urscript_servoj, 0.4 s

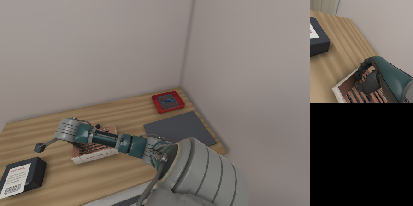R joints 22 27 -19 98 8 -82 41, 585 -242 82, -1 -1 -100, 93 -38 -1, 34, tips 15 22 124, 24 71 125, 6 70 125, -10 41 59, -22 40 54. Torso joints 747. Base. Head -64 44. Camera 88 -78 692, 31 -65 -69, -90 -43 0
servoj([0.3836, 0.4692, -0.3259, 1.7041, 0.1407, -1.4334, 0.7104])
rq_move(166)
set_thumb([0.015, 0.022, 0.124])
set_index([0.024, 0.071, 0.125])
set_middle([0.006, 0.070, 0.125])
set_ring([-0.010, 0.041, 0.059])
set_little([-0.022, 0.040, 0.054])
set_torso([0.747])
set_base([0.000, 0.000, 0.0000])
set_head([-1.1248, 0.7637])

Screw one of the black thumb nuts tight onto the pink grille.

servoj([0.4596, 0.7049, -0.3938, 1.5511, 0.9454, -1.1294, -0.2449])
rq_move(164)
set_thumb([0.015, 0.022, 0.125])
set_index([0.023, 0.071, 0.125])
set_middle([0.006, 0.071, 0.125])
set_ring([-0.010, 0.040, 0.064])
set_little([-0.022, 0.039, 0.058])
set_base([0.000, 0.000, 0.0005])
